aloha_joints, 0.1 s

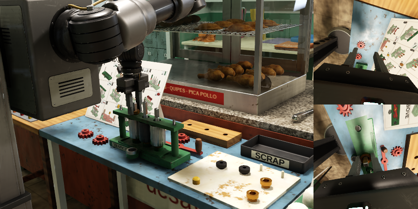R joints 101 -3 -110 106 -68 5 110, 418 9 152, 0 0 -100, 100 -3 0, 29. L joints 120 52 -119 131 -75 11 75, 407 337 241, -1 0 -100, 100 -3 -1, 48. Torso joints 799. Base. Camera -442 -908 557, 69 65 -30, 67 -74 -5
[2.096, 0.902, -2.074, 2.284, -1.307, 0.192, 1.300, 0.44, 1.757, -0.060, -1.917, 1.846, -1.181, 0.084, 1.922, 0.26, 0.799, 0.000, 0.000, 0.000]

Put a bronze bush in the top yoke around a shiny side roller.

[2.096, 0.903, -2.074, 2.285, -1.307, 0.192, 1.300, 0.44, 1.748, -0.061, -1.921, 1.843, -1.178, 0.076, 1.920, 0.01, 0.800, 0.000, 0.000, 0.000]
